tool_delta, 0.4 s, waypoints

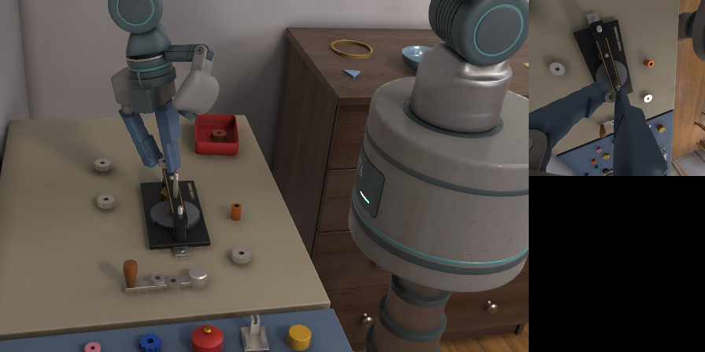R -95 536 891, 21 97 -8, 92 -23 -32, 18. Base. Camera 652, 5 52 85, 100 -10 0

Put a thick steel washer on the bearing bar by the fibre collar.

R578467496500514445495 B500500500
